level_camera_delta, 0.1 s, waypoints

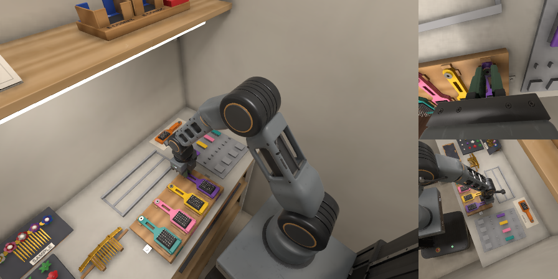R -93 705 480, -1 100 1, 57 0 82, 14. Base. Camera 759, 0 73 68, 100 -1 0

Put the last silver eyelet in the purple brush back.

R500504500499499499486 B500500500
